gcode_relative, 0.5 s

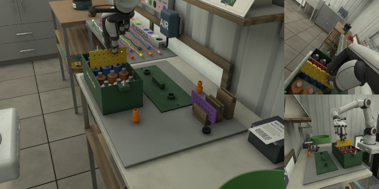R 566 221 205, 2 12 -99, -3 99 12, 0, tips 20 56 176, 33 77 178, 8 78 178, -15 61 79, -31 59 72. Base. Camera 321 -763 612, 30 80 -52, 94 -35 0

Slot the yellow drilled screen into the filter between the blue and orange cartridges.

G91 G1 X0.0 Y0.0 Z-11.4 A0.0 B0.0 C0.0 S0.0
M100 (thumb) 1.5 0.1 -0.1
M100 (index) -0.7 -1.2 -0.9
